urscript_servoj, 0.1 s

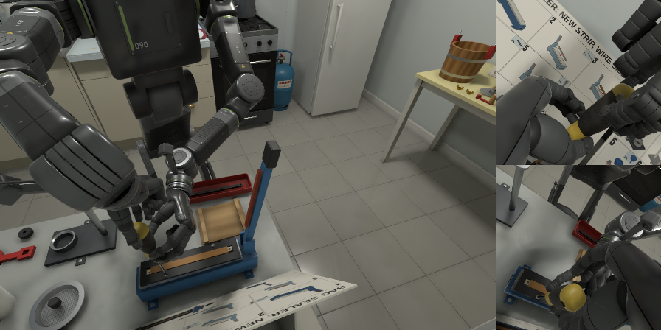R joints 88 17 -95 35 110 -107 -139, 555 -213 274, 16 -6 -98, -92 34 -18, 52, tips 15 13 125, 24 80 126, 6 80 126, -10 40 66, -21 39 60. L joints 49 -2 -83 63 142 38 -1, 558 -213 201, 39 -90 -21, -92 -40 3, 20, tips 15 -29 124, 24 -63 125, 7 -65 125, -10 -44 56, -22 -42 51. Torso joints 397. Base. Camera 877 -176 659, -63 38 -68, 52 85 -1
servoj([1.5422, 0.2900, -1.6513, 0.6125, 1.9240, -1.8603, -2.4294]) # right
rq_move(117) # right
set_thumb([0.015, 0.013, 0.125]) # right
set_index([0.024, 0.080, 0.126]) # right
set_middle([0.006, 0.080, 0.126]) # right
set_ring([-0.010, 0.040, 0.066]) # right
set_little([-0.021, 0.039, 0.060]) # right
servoj([0.8499, -0.0434, -1.4571, 1.1033, 2.4811, 0.6592, -0.0199]) # left
rq_move(203) # left
set_thumb([0.015, -0.029, 0.124]) # left
set_index([0.024, -0.063, 0.125]) # left
set_middle([0.007, -0.065, 0.125]) # left
set_ring([-0.010, -0.044, 0.056]) # left
set_little([-0.022, -0.042, 0.051]) # left
set_torso([0.397])
set_base([0.000, 0.000, 0.0000])

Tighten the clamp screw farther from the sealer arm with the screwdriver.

servoj([1.5293, 0.2757, -1.6513, 0.5738, 1.9180, -1.8599, -2.4558]) # right
rq_move(142) # right
set_thumb([0.015, 0.018, 0.125]) # right
set_index([0.024, 0.074, 0.126]) # right
set_middle([0.006, 0.075, 0.126]) # right
servoj([0.8500, -0.0435, -1.4575, 1.1020, 2.4822, 0.6587, -0.0203]) # left
rq_move(242) # left
set_thumb([0.017, -0.048, 0.118]) # left
set_index([0.023, -0.055, 0.123]) # left
set_middle([0.006, -0.056, 0.121]) # left
set_ring([-0.010, -0.044, 0.055]) # left
set_little([-0.022, -0.042, 0.050]) # left
set_base([0.000, 0.000, 0.0001])
